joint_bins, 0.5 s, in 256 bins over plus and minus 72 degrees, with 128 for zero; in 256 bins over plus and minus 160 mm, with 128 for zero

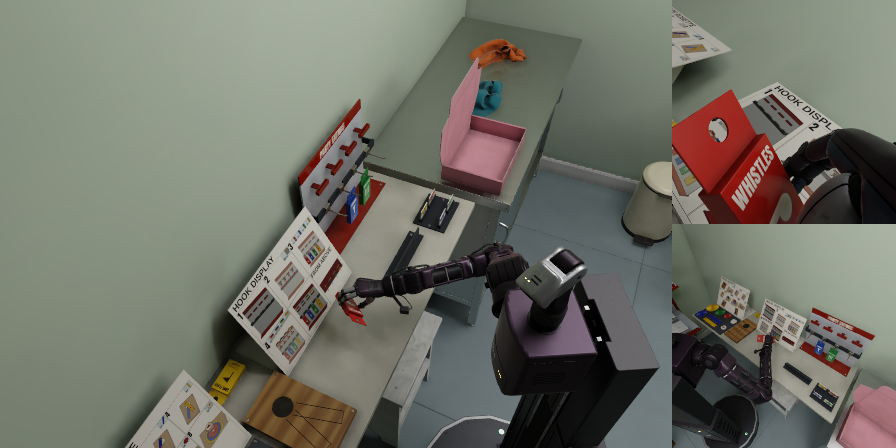R joints -22 44 7 117 1 -17 42, 459 -316 118, 67 2 -74, 74 4 67, 51, tips 13 7 105, 20 70 105, 5 70 105, -9 35 47, -18 35 43. Torso joints 783. Base. Camera 445 608 1527, 2 -66 -75, -100 4 -6

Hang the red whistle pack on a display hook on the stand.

131 89 157 125 127 130 138 113 128 128 128 128 128 128 128 128 128 128 128 128 128 128 128 128 128 128 128
